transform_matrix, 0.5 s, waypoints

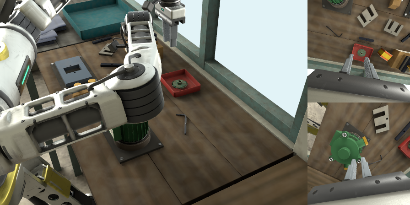R 368 123 156, 0 0 -100, 39 92 0, 15. L 476 322 216, 0 0 -100, -32 95 0, 34. Base. Camera 326 -605 679, 8 79 -60, 99 -12 -3
right matrix: -0.922 0.387 0.003 0.368 0.387 0.922 0.002 0.123 -0.002 0.003 -1.000 0.156; gripper: 0.015
left matrix: -0.946 -0.324 0.002 0.476 -0.324 0.946 -0.001 0.322 -0.002 -0.002 -1.000 0.216; gripper: 0.034
base: 0.000 0.000 0.000

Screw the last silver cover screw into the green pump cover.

right matrix: -0.871 0.492 -0.004 0.368 0.492 0.871 -0.001 0.123 0.003 -0.002 -1.000 0.156; gripper: 0.000
left matrix: -0.946 -0.324 0.002 0.476 -0.324 0.946 -0.001 0.322 -0.002 -0.001 -1.000 0.217
